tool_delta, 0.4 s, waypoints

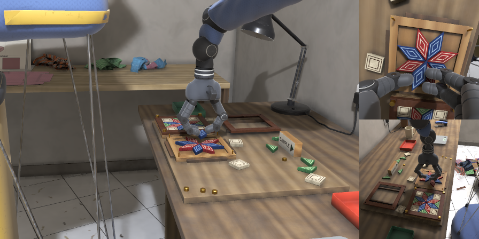R 81 435 1235, 0 100 -1, -97 0 -26, 19, tips 0 -22 159, 15 21 160, -15 17 159. Camera 497, 1 30 95, 100 -3 0

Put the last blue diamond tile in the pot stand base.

R495499504499500512485t500505498i500494498m500498499
